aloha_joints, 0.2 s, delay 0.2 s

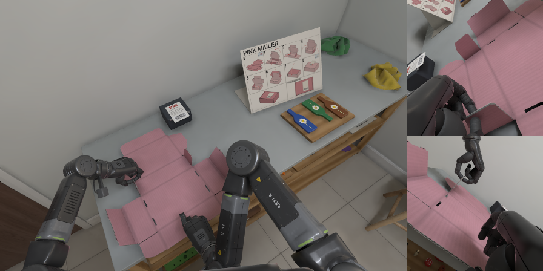R joints 107 7 -127 138 19 -113 136, 408 -27 771, 50 1 -87, 87 4 50, 29, tips 16 17 107, 16 77 107, 6 44 74, -10 40 66, -21 39 59. L joints 100 20 -88 51 118 -68 -58, 658 73 815, 0 0 -100, -14 99 0, 0, tips 17 -37 106, 19 -51 107, 6 -43 70, -10 -40 62, -21 -39 56. Torso joints 153. Base. Camera 164 -11 1561, 56 -26 -78, -50 -86 -8
[1.753, 0.347, -1.531, 0.883, 2.062, -1.187, -1.004, 0.00, 0.017, -0.037, 0.106, 0.019, -0.051, 0.107, 0.006, -0.043, 0.070, -0.010, -0.040, 0.062, -0.021, -0.039, 0.056, 1.870, 0.116, -2.215, 2.413, 0.328, -1.972, 2.371, 0.30, 0.016, 0.017, 0.107, 0.016, 0.077, 0.107, 0.006, 0.044, 0.074, -0.010, 0.040, 0.066, -0.021, 0.039, 0.059, 0.153, 0.000, 0.000, 0.000]

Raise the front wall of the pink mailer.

[1.815, 0.322, -1.553, 0.868, 2.097, -1.214, -0.975, 0.00, 0.018, -0.040, 0.105, 0.020, -0.048, 0.106, 0.006, -0.044, 0.065, -0.010, -0.041, 0.058, -0.021, -0.040, 0.053, 1.878, 0.154, -2.216, 2.377, 0.305, -1.907, 2.335, 0.30, 0.016, 0.016, 0.106, 0.015, 0.077, 0.107, 0.006, 0.044, 0.074, -0.010, 0.040, 0.066, -0.021, 0.039, 0.060, 0.153, 0.000, 0.000, 0.000]
